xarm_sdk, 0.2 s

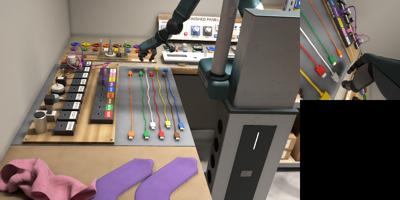R 314 417 64, 44 0 -90, 0 100 0, 14, tips 15 26 124, 16 67 126, 6 43 74. Base. Camera -1053 522 608, 87 -9 -49, -7 -100 6
arm.set_servo_cartesian([314.4, 416.7, 63.9, -179.9, 26.0, 179.9])
arm.set_gripper_position(122)
arm.move_thumb(15.0, 26.2, 124.3)
arm.move_index(15.6, 66.7, 125.7)
arm.move_middle(6.4, 43.4, 74.2)
base.move(0.0, 0.0, 0.0)

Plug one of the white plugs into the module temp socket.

arm.set_servo_cartesian([311.9, 416.7, 48.2, -180.0, 25.8, 180.0])
arm.set_gripper_position(123)
arm.move_thumb(15.2, 26.8, 124.3)
arm.move_index(15.5, 66.8, 125.7)
arm.move_middle(6.4, 43.3, 74.2)
base.move(0.1, 0.0, 0.0)
